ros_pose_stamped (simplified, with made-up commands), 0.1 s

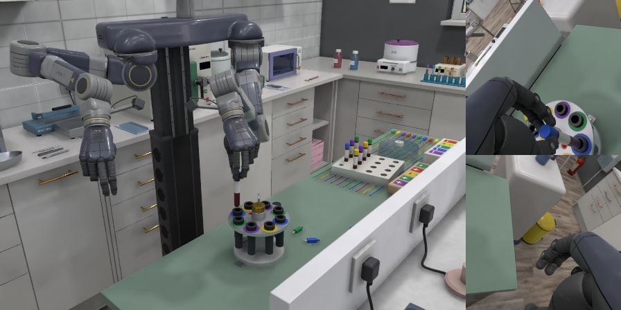R 379 -440 246, 0 0 -100, 92 -39 0, 45, tips 15 17 124, 24 77 125, 7 77 126, -10 40 66, -21 39 60. L 489 -146 230, 0 0 -100, -96 26 0, 10, tips 16 -32 124, 24 -57 125, 7 -57 125, -10 -43 56, -22 -42 51. Base. Camera 1278 -729 677, -75 54 -38, 59 80 -2
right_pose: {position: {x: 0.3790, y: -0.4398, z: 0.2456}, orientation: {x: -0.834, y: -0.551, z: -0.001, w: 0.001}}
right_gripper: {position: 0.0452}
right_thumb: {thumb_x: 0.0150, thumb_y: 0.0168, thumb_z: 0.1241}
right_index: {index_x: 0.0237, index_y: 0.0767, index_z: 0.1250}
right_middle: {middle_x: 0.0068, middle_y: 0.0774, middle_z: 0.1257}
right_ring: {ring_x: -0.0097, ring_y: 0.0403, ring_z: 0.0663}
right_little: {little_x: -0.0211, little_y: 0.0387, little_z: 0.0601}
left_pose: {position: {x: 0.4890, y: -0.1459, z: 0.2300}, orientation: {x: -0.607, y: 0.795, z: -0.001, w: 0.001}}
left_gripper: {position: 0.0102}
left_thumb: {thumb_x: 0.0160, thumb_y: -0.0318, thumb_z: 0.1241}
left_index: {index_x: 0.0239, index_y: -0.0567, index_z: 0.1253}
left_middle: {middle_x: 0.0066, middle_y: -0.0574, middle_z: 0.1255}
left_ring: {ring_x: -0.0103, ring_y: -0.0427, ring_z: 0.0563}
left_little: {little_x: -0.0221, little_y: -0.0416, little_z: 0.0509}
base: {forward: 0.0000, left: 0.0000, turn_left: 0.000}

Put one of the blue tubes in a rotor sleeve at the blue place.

right_pose: {position: {x: 0.3789, y: -0.4400, z: 0.2455}, orientation: {x: -0.834, y: -0.551, z: -0.001, w: 0.001}}
right_gripper: {position: 0.0457}
right_thumb: {thumb_x: 0.0152, thumb_y: 0.0167, thumb_z: 0.1241}
right_middle: {middle_x: 0.0068, middle_y: 0.0773, middle_z: 0.1257}
right_ring: {ring_x: -0.0097, ring_y: 0.0404, ring_z: 0.0663}
right_little: {little_x: -0.0208, little_y: 0.0386, little_z: 0.0601}
left_pose: {position: {x: 0.4896, y: -0.1459, z: 0.2267}, orientation: {x: -0.607, y: 0.795, z: -0.003, w: 0.002}}
left_gripper: {position: 0.0000}
left_thumb: {thumb_x: 0.0163, thumb_y: -0.0390, thumb_z: 0.1223}
left_index: {index_x: 0.0225, index_y: -0.0534, index_z: 0.1242}
left_middle: {middle_x: 0.0063, middle_y: -0.0534, middle_z: 0.1239}
left_ring: {ring_x: -0.0104, ring_y: -0.0428, ring_z: 0.0562}
left_little: {little_x: -0.0217, little_y: -0.0415, little_z: 0.0508}
base: {forward: 0.0000, left: -0.0001, turn_left: 0.000}
